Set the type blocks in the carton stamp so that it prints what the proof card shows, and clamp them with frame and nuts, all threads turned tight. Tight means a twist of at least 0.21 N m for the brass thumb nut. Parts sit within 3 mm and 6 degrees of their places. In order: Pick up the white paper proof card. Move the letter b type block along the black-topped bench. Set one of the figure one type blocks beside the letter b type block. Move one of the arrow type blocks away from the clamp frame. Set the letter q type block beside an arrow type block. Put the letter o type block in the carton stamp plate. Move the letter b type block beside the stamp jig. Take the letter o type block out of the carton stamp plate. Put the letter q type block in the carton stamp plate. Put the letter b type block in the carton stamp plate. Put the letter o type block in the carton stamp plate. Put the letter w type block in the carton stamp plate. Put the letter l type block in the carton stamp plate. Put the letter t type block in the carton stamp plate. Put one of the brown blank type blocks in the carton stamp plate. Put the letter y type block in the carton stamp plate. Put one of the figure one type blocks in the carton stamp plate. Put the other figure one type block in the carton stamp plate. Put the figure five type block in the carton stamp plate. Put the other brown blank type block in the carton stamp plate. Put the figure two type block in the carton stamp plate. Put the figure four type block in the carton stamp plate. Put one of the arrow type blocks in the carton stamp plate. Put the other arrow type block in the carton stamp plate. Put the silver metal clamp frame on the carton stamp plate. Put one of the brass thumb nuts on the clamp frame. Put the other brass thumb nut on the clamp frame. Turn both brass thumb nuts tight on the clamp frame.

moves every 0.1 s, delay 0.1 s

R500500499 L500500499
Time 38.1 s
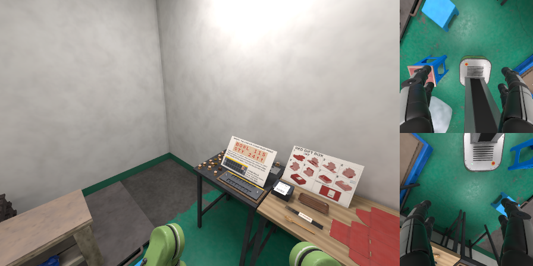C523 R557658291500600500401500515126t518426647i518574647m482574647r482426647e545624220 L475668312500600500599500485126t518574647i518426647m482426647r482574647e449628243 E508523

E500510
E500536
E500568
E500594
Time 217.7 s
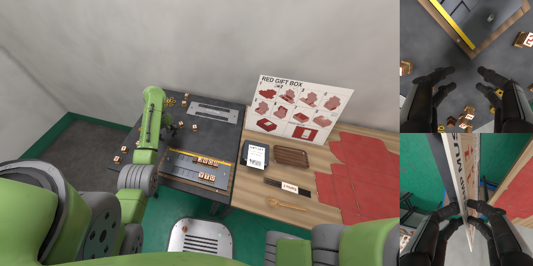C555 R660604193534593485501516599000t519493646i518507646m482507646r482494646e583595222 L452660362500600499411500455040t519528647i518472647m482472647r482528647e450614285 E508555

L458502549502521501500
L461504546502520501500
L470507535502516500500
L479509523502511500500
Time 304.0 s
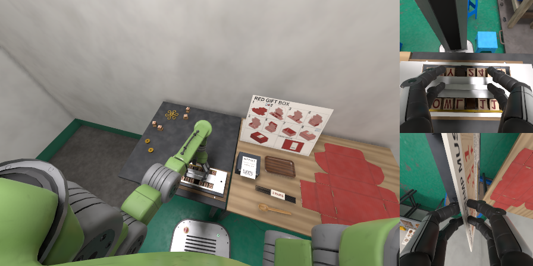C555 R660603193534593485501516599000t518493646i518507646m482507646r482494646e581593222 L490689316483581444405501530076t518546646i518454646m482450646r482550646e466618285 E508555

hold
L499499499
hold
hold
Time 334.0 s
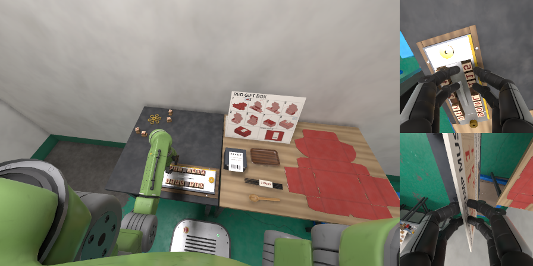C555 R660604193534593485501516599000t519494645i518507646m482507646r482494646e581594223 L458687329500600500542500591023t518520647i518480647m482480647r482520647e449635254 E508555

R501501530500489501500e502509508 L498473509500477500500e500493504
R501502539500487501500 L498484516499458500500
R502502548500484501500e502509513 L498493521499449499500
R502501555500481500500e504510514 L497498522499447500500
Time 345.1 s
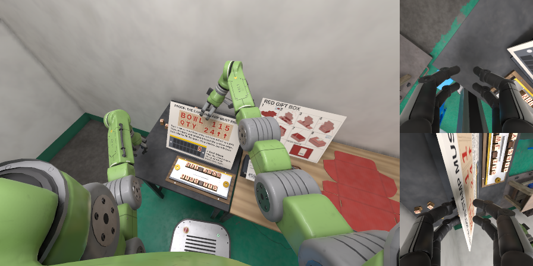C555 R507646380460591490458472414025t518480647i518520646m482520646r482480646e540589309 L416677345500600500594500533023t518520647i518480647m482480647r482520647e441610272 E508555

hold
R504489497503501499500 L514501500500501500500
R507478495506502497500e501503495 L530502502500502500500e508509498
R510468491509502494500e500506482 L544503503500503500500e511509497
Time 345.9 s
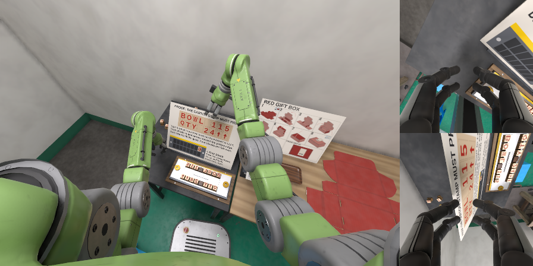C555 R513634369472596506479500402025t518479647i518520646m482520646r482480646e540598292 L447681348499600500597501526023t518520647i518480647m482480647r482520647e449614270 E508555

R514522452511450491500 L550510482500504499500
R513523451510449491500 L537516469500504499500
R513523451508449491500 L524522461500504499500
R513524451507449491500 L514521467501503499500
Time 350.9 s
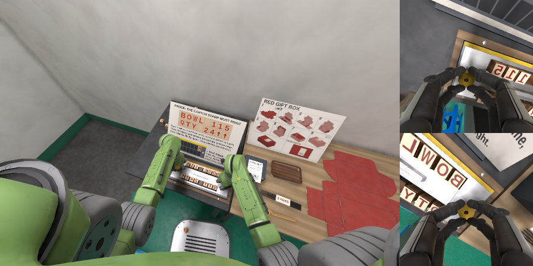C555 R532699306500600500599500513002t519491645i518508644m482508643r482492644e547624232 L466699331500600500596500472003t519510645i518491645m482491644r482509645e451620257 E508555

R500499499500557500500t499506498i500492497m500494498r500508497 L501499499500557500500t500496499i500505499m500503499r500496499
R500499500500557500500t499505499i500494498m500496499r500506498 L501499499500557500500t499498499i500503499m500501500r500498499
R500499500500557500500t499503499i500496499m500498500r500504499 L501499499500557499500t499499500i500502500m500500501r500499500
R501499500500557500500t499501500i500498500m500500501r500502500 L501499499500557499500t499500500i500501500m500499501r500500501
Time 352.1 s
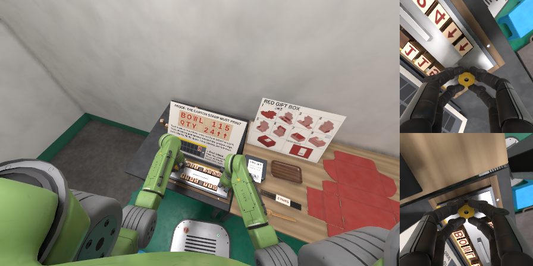C555 R532698307500600501429500430006t519489646i518511646m482510645r482491646e548631231 L466699331500600500407500464008t519512646i518488646m482489645r482511646e451627256 E508555

R501500499499557500500 L500500499500557500500
R500500499500557500500e500502501 L500500499500557500500e500509500
R500501499500557500500t500499500 L500500499500557500500
R500500499500557500500 L500500499500557500500
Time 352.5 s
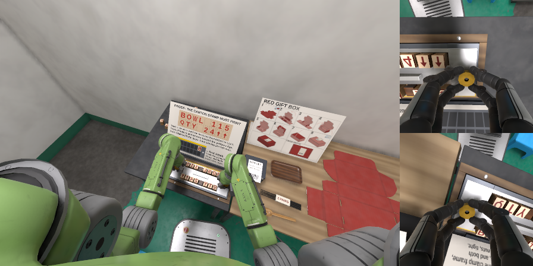C555 R532698307500600500400500509007t518488647i518511646m482512646r482489646e547632231 L466698331500600500412500548008t519512646i518488646m482489646r482512646e450629256 E508555

R500500499500557500500 L500500499500557500500
R500501500500557500500 L500500499500557500500
R500501500500557500500 L500499499501557500500
R501500500500557500500 L500500499501557500500
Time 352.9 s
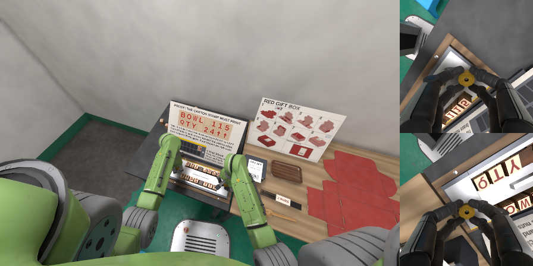C555 R531698307500600500451500587007t518487647i518511646m482513646r482489646e548635231 L466698331500600500491500600008t519512646i518488647m482489646r482512646e451632256 E508555

R501500499500557500500 L500500500500557500500
R501500500500553500500 L500499500500553500500
R501500500500533500500 L500499499500533500500
R501500499500512500500 L500500499500512500500
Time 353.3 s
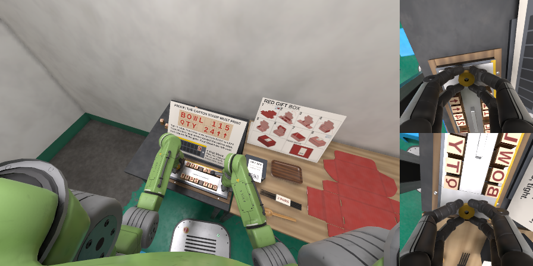C555 R532698307500600500528500596008t518487647i518511646m482513646r482488647e548637231 L466698331500600500564500577009t519512646i518488647m482489646r482512646e451633256 E508555

hold
hold
hold
Rt500499500i500503500m500502500r500498500 Lt499502500i500498500m500497501r500502500
Rt500496500i500506500m500504500r500495500 Lt499504500i500495500m500494501r500505500
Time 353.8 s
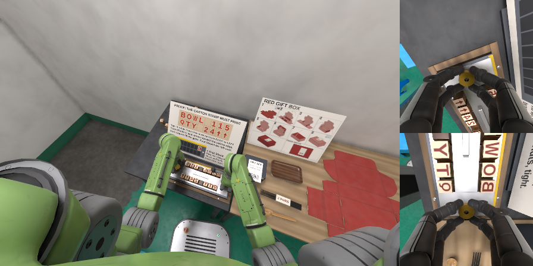C555 R531698307500600500533500594008t518487647i518511646m482513646r482488647e548637231 L466698331500600500568500573009t519512646i518488647m482489646r482512646e451633256 E508555

Rt500494500i500508500m500506500r500494500 Lt500506500i500494500m500493501r500507500
Rr500494500 Lt500506500i500495500m500493500r500506500
Ri500505500 L501499500m500496500
R500499499500496500500i500502500 L501499500501496500500t500501500i500498500m500498500
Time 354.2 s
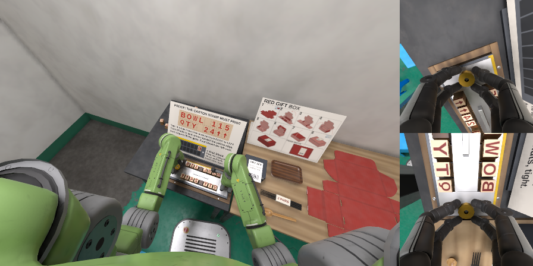C555 R532698306500600500533500594021t519481647i518518646m482518646r482482647e547637231 L466698331500600500568500573020t519519646i518482647m482482646r482518646e450633256 E508555

R500499499500476500500 L500499499501476500500
R500499499501454500500 L500498498500454500500
R499498499501445500500e500492499 L500498498500445500500e500498500
R500499499500443500500 L500499499500444500500
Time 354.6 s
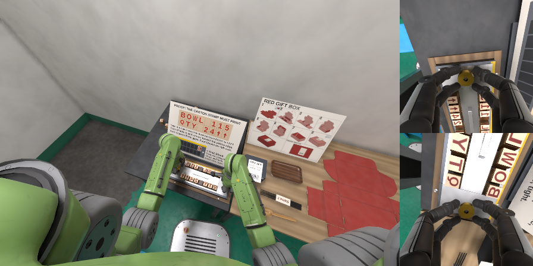C555 R532698306500600500487500599022t519481647i518519646m482519646r482481647e548635231 L466698331500600500527500596022t519519646i518481647m482481647r482519646e450633255 E508555

R500500500500443500500 L500500500500443500500
R500500499500443500500 L499500499499443500500
R500499499500443500500 L500499499500443500500
R500499499500443500500 L500499499500443500500
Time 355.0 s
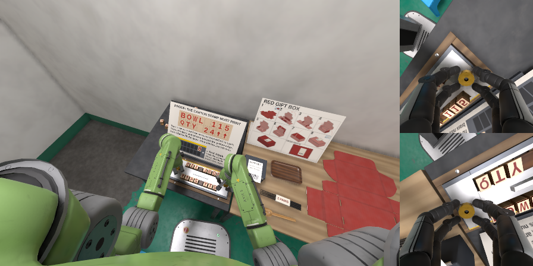C555 R532699306500600500416500554022t519481647i518519646m482519646r482481647e547634231 L466699331500600500445500583022t519519646i518481647m482481647r482519646e450631256 E508555

R500499499500443500500 L500499499500443500500
R500500498500443500500 L500499499500443500500
R500499499501443500500 L500500499500443500500
R500499500501443500500 L500500499500443500500
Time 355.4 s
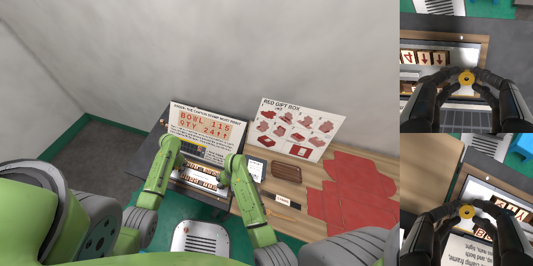C555 R532699306500600500404500471022t519481647i518519646m482519646r482481647e547632231 L466699331500600500401500512022t519519646i518481647m482481647r482519646e450629256 E508555

R500500499500443500500 L500499499500443500500
R500500499500444500500e500492501 L500499499500443500500e500498500
R500499499500443500500 L500500499500443500500
R500499499500443500500 L500499499500443500500
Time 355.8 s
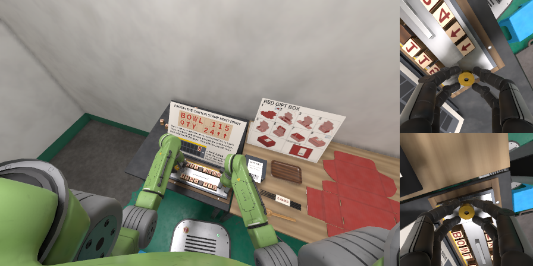C555 R532699307500600500451500413022t519481647i518519646m482519646r482481647e547630231 L466699331500600500420500440022t519519646i518481647m482481647r482519646e451628256 E508555

R500500499501443500500 L500499499500443500500
R500499499501443500500 L500499499500443500500
R500500498500443500500 L500500499500444500500
R500499499500443500500 L500500499500444500500
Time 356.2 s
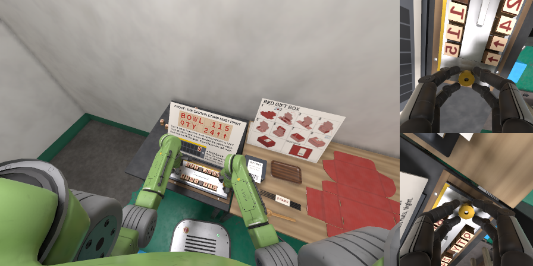C555 R532699306500600500544500410022t519481647i518519646m482519646r482481647e547628232 L466699331500600500505500400022t519519646i518481647m482481647r482519646e451625257 E508555

R500499499500443500500 L500499499500443500500
R500499500501444500500 L500499499500443500500
R500500499501443500500 L500499499500443501500
R500500499500443500500 L500500499500443501500
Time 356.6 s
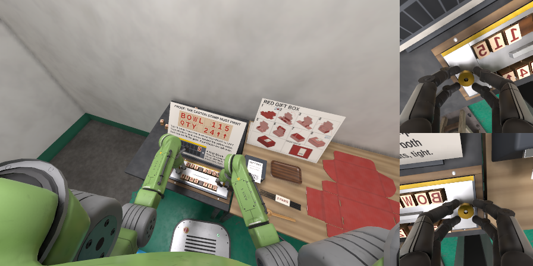C555 R532699307500600500597500476022t519481647i518519646m482519646r482481647e547626232 L466699331500600500579500439022t519519646i518481647m482481647r482519646e451622257 E508555

R500500499500443500500 L500500499501443500500
R500500499500447500500 L500500499501447500500
R500500499500468500500 L500500499500467500500
R500500499500489500500
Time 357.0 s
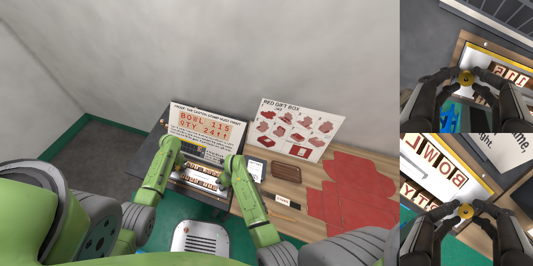C555 R532699307500600500585500552022t519481647i518519646m482519646r482481647e547624232 L466700331500600500599500514022t519519646i518481647m482481647r482519646e451620258 E508555

hold
hold
L500499499500500500500
hold
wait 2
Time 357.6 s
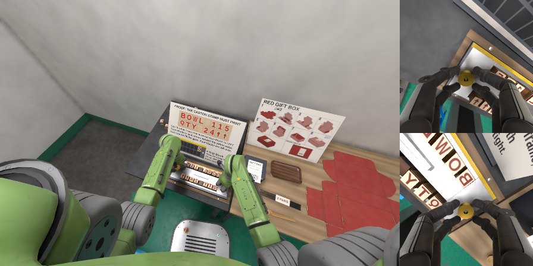C555 R532700306500600500583500556022t519481647i518519646m482519646r482481647e547624232 L466700331500600500598500518022t519519646i518481647m482481647r482519646e451620258 E508555

hold
hold
L499500499
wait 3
Rt500505500i500496500m500496500r500505500 Lt500496500i500505500m500505500r500496500
hold
Rt500505500m500496500r500505500 Li500505500m500505500r500496500
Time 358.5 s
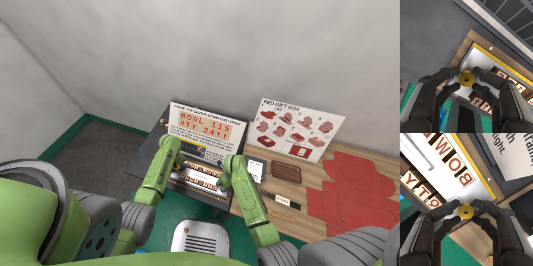C555 R532700306500600500583500556021t519482647i518519646m482519646r482481647e547624232 L466700331500600500598500518021t519518646i518481647m482481647r482519646e451620258 E508555

Rt500500499i500496500m500496500r500504500 Lt499500500i500502499m500502499r500499500
Rt500505498i500494498m500494498r500506498 Lt500494498i500509496m500509496r500491497
Rt500511496i500487495m500487495r500513494 Lt500499500i500501500m500501500r500498500
Rt500514495i500484493m500484493r500516492 Lt500496499i500506498m500506498r500494498
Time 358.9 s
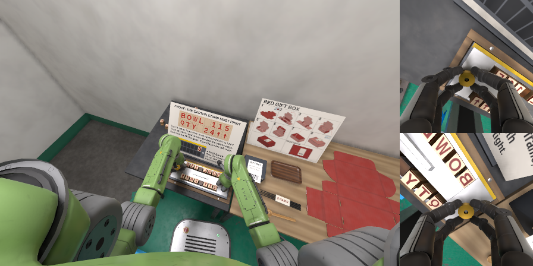C555 R532700306500600500583500556012t519485646i518513646m482512646r482488646e547624232 L466700331500600500598500518009t518513645i518488645m482489645r482513646e451620258 E508555

Rt500509496i500490495m500491495r500510495 Lt500490496i500516493m500515494r500484493
Rt499509496i500489495m500491496r500510496 Lt500486494i500522490m500521490r500478490
Rt499505498i500494498m500496499r500506498 Lt500491496i500514494m500514494r500486494
R500498499500513500500t499504499i500495499m500497500r500505499 L501499500501513500500t500494498i500510496m500510496r500490496
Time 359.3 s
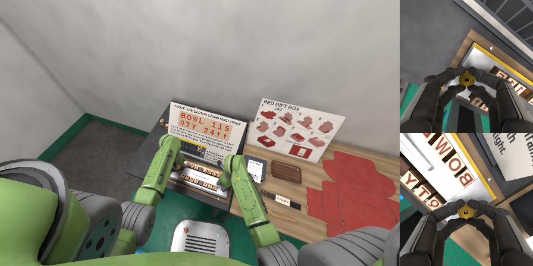C555 R532700306500600500583500556003t519490645i518510644m482507643r482492644e547624232 L466700331500600500598500518001t519509644i518493644m482493644r482509644e451620257 E508555

R500498499500536500500t499503499i500496499m500498500r500504499e500498500 L500499500501536500500t499496499i500507498m500506498r500492498
R500499499500551500500t499503499i500497499m500498499r500503499 L500499500500551500500t499497499i500506498m500505498r500493498
R500500499500556500500t499502499i500498499m500499499r500502499 L500499500500556500500t499498499i500505498m500504499r500494498
R501499499501557500500i500499500m500499500r500501500 L500500500500557500500t500498499i500503498m500502499r500495498
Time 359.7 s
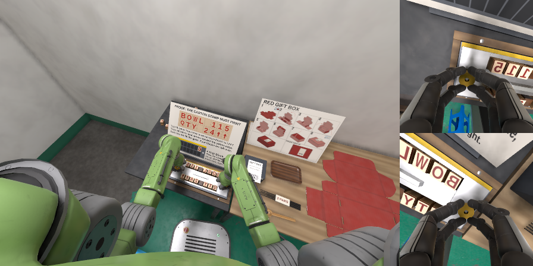C555 R531700307500600500600500502005t519489646i518510645m482509645r482492645e547625232 L466700331500600500593500462002t519510645i518492645m482493644r482510645e451622257 E508555

R501499499501557500500t500501500m500500501r500500501 L500500499500557500500t500499500i500502499m500501500r500497499
R500500500500557500500i500500501m500501501 L500500499500557500500t499500500i500500501m500499500r500498499
R500500500500557500500t500501500i500501500m500502501r500499500 L500500499500557500500t499501501i500500501m500498501r500499500
R501500499500557500500 L500500499500557500500i500499500r500499500
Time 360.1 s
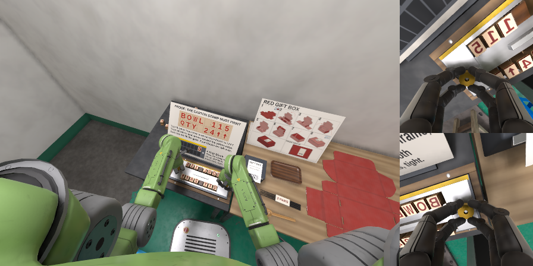C555 R531700307500600500574500433006t519488646i518510646m482509645r482491645e547627232 L466700332500600500541500409004t519510645i518490645m482492645r482510646e451624257 E508555

R501500499500557500500t499500500i500501500r500498500 L500500499500557500500i500499500m500498501r500500501
R501500500500557500500 L500500499500557500500m500498501
R501500500500557500500m500502501r500498501 L500500499500557500500t500501500r500501500
R501500499499557500500i500501501 L499500499500557500500i500499501m500498501
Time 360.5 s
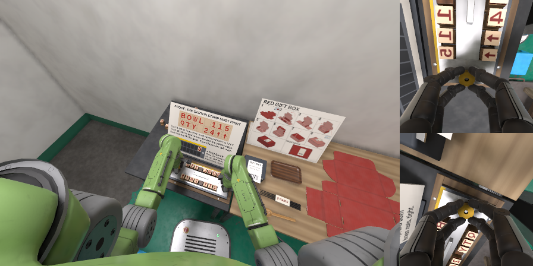C555 R531700307500600500486500401007t518488646i518511646m482510646r482490645e548631231 L466700331500600501448500415005t519510646i518489646m482491646r482511646e451626256 E508555

R501500499499557500500r500498501 L499500499500557500500t499502501
R501500499500557500500e500502500 L500500500500557500500e500510500
R501500498500557500500i500501500 L500500500500557500500
R500500498499557500500 L500500499500557500500m500498500
